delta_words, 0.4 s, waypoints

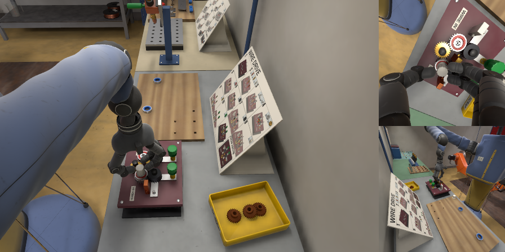R -145 626 445, -1 100 0, 86 1 50, 23, tips 0 -24 159, 15 21 160, -15 23 160. Base. Camera 730, 0 71 71, 100 -1 0

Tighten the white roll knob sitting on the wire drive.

R right 0 ccw 43 open 1t500499500i500500500m500500500 B500500500
